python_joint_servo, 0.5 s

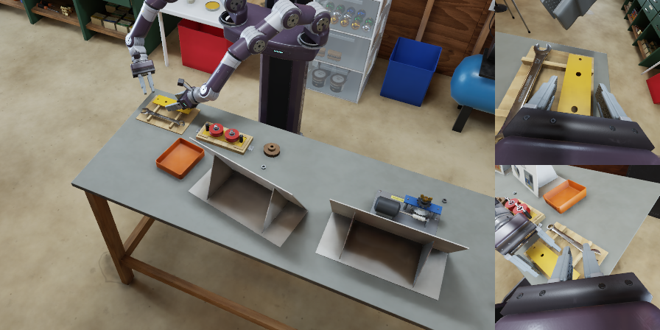R joints 45 43 42 61 -111 -60 -142, 507 -380 112, 58 57 -59, 71 -71 1, 23. L joints -37 67 37 35 -90 -42 -127, 461 -293 40, 0 -82 -57, -100 1 0, 74. Torso joints 786. Base. Camera 1767 636 1452, -60 -26 -76, -41 91 1
right.servo_j([0.785, 0.758, 0.737, 1.067, -1.942, -1.056, -2.475])
right.gripper.move(0.023)
left.servo_j([-0.637, 1.176, 0.640, 0.604, -1.579, -0.727, -2.218])
left.gripper.move(0.074)
torso.move(0.786)
base.move(0.000, 0.000, 0.000)

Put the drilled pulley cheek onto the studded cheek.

right.servo_j([0.785, 0.760, 0.736, 1.065, -1.944, -1.057, -2.474])
left.servo_j([-0.638, 1.197, 0.638, 0.589, -1.568, -0.723, -2.229])
